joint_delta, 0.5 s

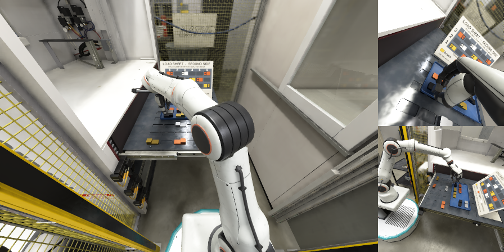R joints -32 23 78 -46 58 31, 707 313 92, 5 -5 -100, 100 -4 5, 23, tips 22 44 176, 33 89 178, 9 89 178, -14 60 80, -31 59 73. Torso joints 277. Base. Head 0 42. Camera 25 158 562, 74 0 -67, 0 -100 0

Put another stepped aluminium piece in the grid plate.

R436358693458514558485t502527491i498488496m499486495r499502499l501500500 B500500500
